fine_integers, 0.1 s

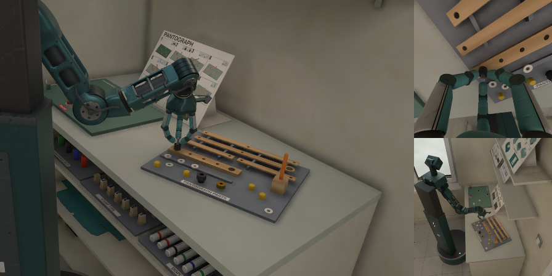R 231 -403 843, 0 0 -100, -100 3 0, 19, tips 0 -18 153, 16 9 152, -16 9 152. Base. Camera -903 -375 1393, 90 -9 -43, -5 -99 12
23126,-40289,84253,-21901,22500,40,1949,0,-1798,15277,1566,904,15224,-1565,904,15235,0,0,0

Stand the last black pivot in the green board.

23123,-40329,83761,-21908,22511,11,1933,0,-1797,15282,1556,941,15220,-1569,917,15231,-23,0,-1
